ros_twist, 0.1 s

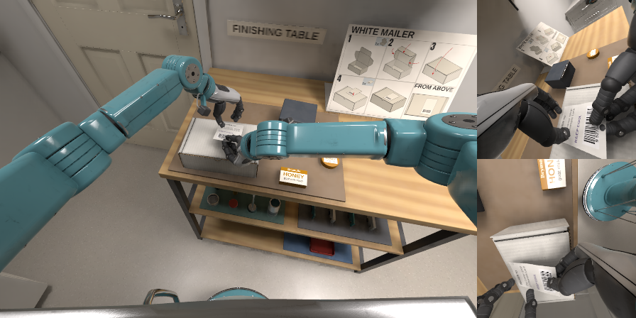R 535 16 924, 82 51 -26, -33 6 -94, 0, tips 15 40 124, 20 50 125, 3 50 125. L 610 16 932, 0 0 -100, -56 83 0, 30, tips 15 -24 124, 21 -69 125, 4 -69 125. Base. Camera 123 -2 1407, 58 -1 -81, -2 -100 0

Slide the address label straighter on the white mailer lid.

right_twist: {linear: {x: 0.000, y: 0.000, z: 0.000}, angular: {x: 0.00, y: 0.00, z: 0.00}}
right_gripper: {position: 0.000}
right_thumb: {thumb_x: 0.000, thumb_y: 0.000, thumb_z: 0.000}
right_index: {index_x: 0.000, index_y: 0.000, index_z: 0.000}
right_middle: {middle_x: 0.000, middle_y: 0.000, middle_z: 0.000}
left_twist: {linear: {x: 0.000, y: -0.006, z: -0.054}, angular: {x: 0.00, y: 0.00, z: 0.00}}
left_gripper: {position: 0.030}
left_thumb: {thumb_x: 0.000, thumb_y: 0.000, thumb_z: 0.000}
left_index: {index_x: 0.000, index_y: 0.000, index_z: 0.000}
left_middle: {middle_x: 0.000, middle_y: 0.000, middle_z: 0.000}
cmd_vel: {linear: {x: 0.000, y: 0.000}, angular: {z: 0.00}}
